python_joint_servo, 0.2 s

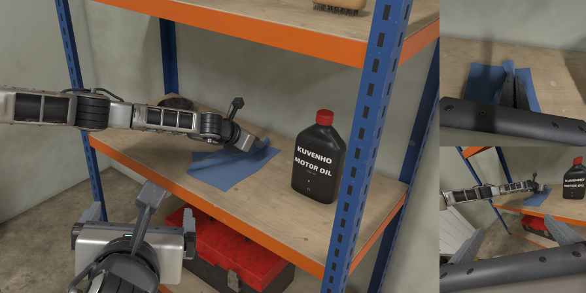R joints 39 25 -14 110 -80 82 -28, 421 -48 851, 1 96 -28, 99 -4 -12, 110. L joints 58 38 -59 37 -160 33 59, 680 539 596, 68 47 -56, 57 -82 -1, 2. Torso joints 152. Camera 491 -479 1220, 7 85 -52, 100 -8 0
right.servo_j([0.685, 0.437, -0.253, 1.915, -1.404, 1.432, -0.491])
right.gripper.move(0.110)
left.servo_j([1.021, 0.671, -1.032, 0.639, -2.786, 0.583, 1.025])
left.gripper.move(0.002)
torso.move(0.152)

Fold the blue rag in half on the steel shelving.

left.servo_j([1.020, 0.670, -1.026, 0.638, -2.785, 0.583, 1.019])
left.gripper.move(0.003)
